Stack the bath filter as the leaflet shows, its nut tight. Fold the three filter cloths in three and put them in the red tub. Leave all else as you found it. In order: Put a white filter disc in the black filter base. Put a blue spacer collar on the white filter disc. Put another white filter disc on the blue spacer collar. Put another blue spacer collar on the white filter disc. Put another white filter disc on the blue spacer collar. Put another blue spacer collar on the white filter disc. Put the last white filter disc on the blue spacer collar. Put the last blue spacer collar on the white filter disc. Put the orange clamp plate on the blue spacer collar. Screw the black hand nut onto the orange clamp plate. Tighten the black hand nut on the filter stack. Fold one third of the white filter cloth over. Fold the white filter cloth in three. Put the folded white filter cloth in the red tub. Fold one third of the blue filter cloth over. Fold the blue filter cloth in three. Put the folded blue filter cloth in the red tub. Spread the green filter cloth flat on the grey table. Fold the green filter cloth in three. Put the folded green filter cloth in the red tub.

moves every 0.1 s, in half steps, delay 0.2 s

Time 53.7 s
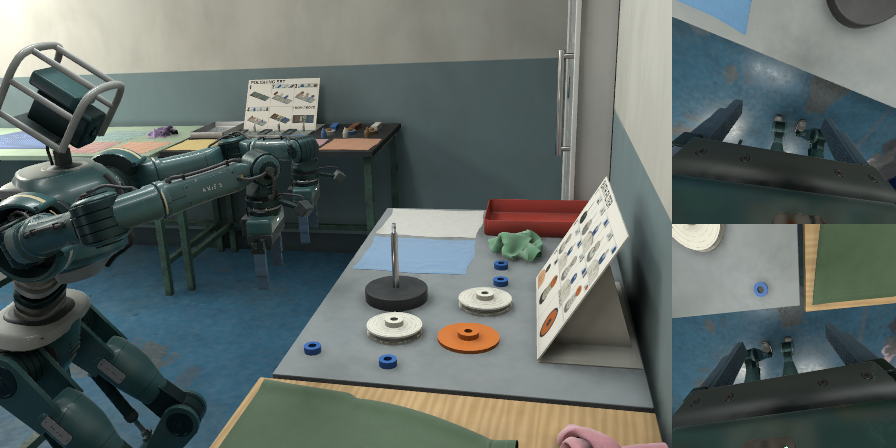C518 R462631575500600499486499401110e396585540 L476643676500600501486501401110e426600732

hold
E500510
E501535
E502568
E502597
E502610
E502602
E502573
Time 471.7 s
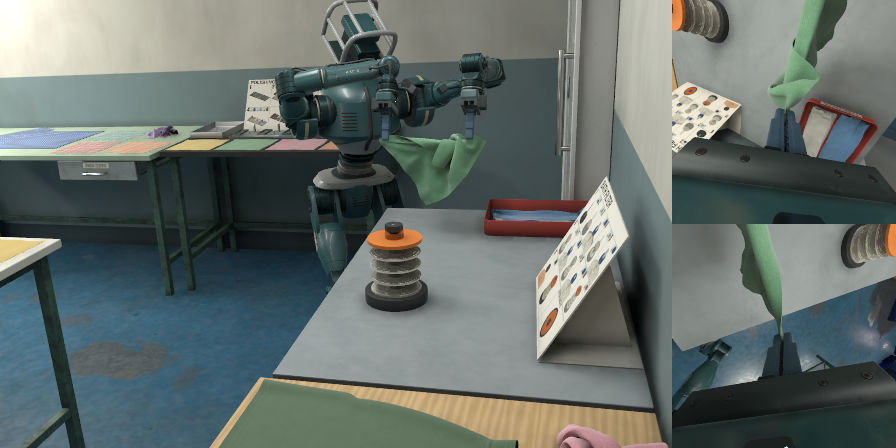C518 R531607769489591461476459412002e463565795 L590605753489591461525541588002e623571843

hold
hold
hold
hold
hold
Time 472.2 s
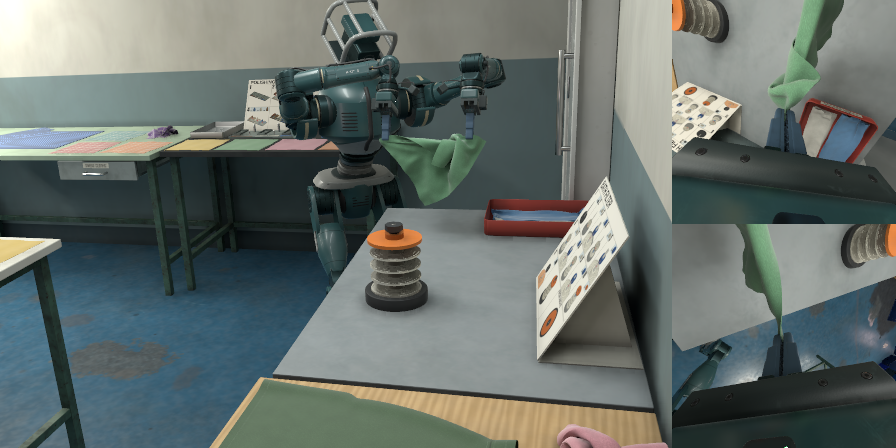C518 R531607769489591461476459412002e463565795 L590605753489591461525541588002e623571843

hold
hold
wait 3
R500496500497498501500 L502504501499498502500
R504490497495494502500 L499504502499494506500
R509482496490488502500 L496506503498492513500
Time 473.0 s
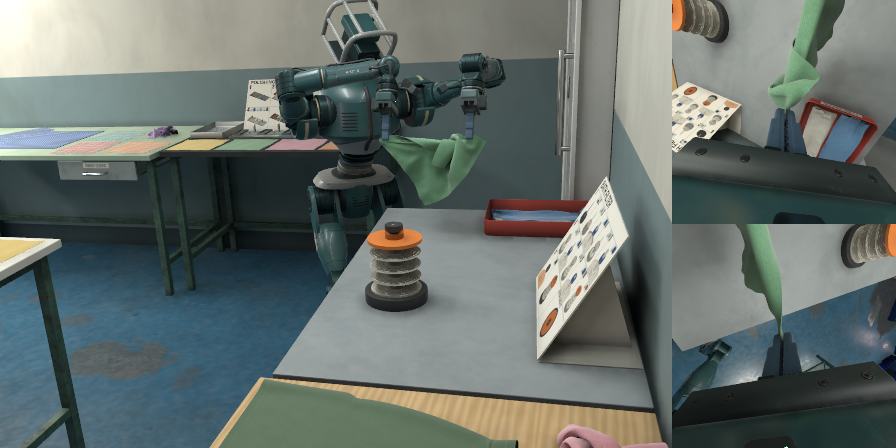C518 R531607769489591460476459412002e463565795 L590605753489591460525541588002e624571843

R512474495486484502500 L492508503495488518500
R514468494483482503500 L488512505495486522500
R516466495481480502500 L487512507496486525500
R517466493481480502500 L487512507499488529500
R515464492481480502500e495478511 L487512507501488530500e519516516
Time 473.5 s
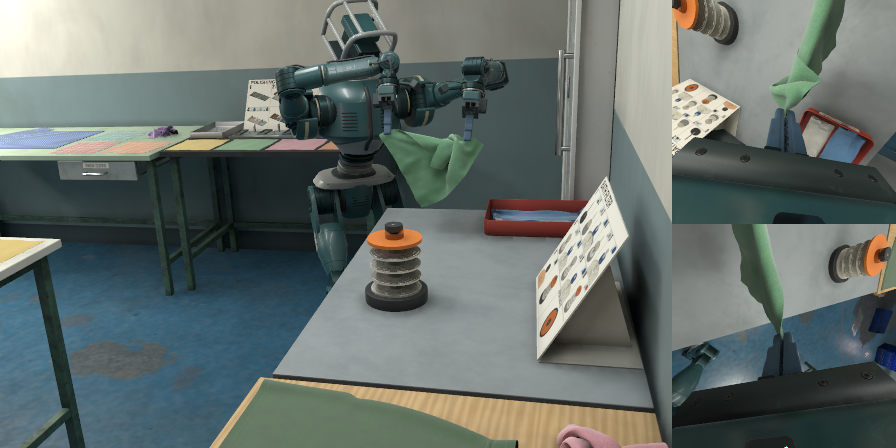C518 R534601768492586450488449415002e463562796 L588607754480588456510546588002e628575846

R514466494481478502500 L487512507502488528500
R514466494480478499500 L487510507503488529500
R514466494481480497500 L487512507505488530500
R515464492481480497500 L488514505509490531500
R515464492481480497500 L488512505511492532500
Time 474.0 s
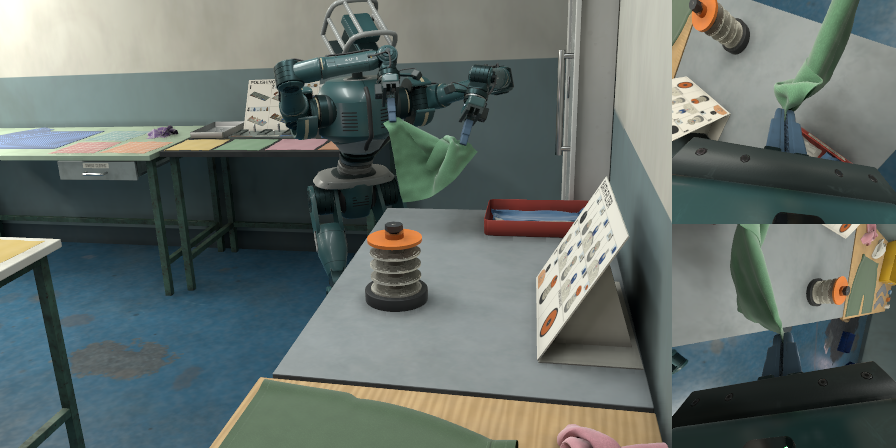C518 R538592766503576435504435424002e461558798 L585610756463581454489545589002e633580850

R514466494481480497500 L488512505512492530500
R513466493481480497500 L487512507514492530500
R514466494482478495500 L487512507516492530500
R514464494482478495500 L488512505518494531500
R514466494482480495500 L488512505519496530500
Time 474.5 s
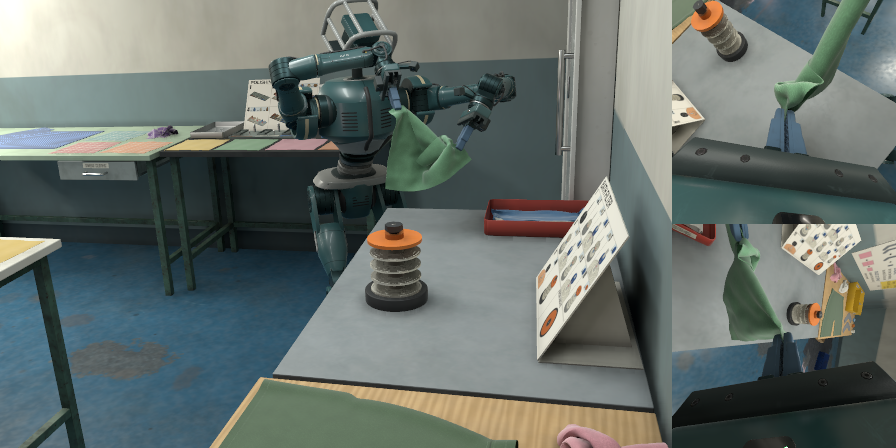C518 R542583764517564425515423438002e457556799 L581613757445573459471530591002e635587850

R513468493483482494500 L488512505522496527500
R511470492485484495500e480498504 L490510506521496524500e496512494
R509476496489486495500 L491508504515498519500
R505484498493490496500 L496506504510498512528
R503492499 L497504501
